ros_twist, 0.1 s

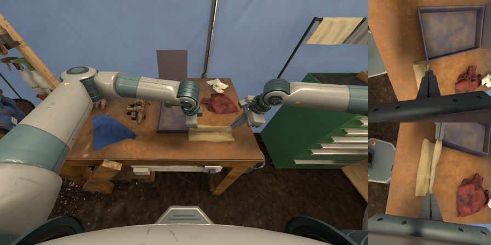R 534 -256 134, 21 19 -96, 98 0 21, 2. L 537 -49 139, 28 -14 -95, 96 0 28, 2. Base. Head 0 50. Camera 133 -2 643, 64 0 -77, 0 -100 0

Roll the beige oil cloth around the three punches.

right_twist: {linear: {x: -0.075, y: 0.001, z: -0.019}, angular: {x: 0.11, y: -0.18, z: 0.03}}
right_gripper: {position: 0.000}
left_twist: {linear: {x: -0.077, y: -0.001, z: -0.026}, angular: {x: 0.00, y: -0.25, z: 0.00}}
left_gripper: {position: 0.000}
cmd_vel: {linear: {x: 0.000, y: 0.000}, angular: {z: 0.00}}
head: {pan: 0.00, tilt: 0.00}
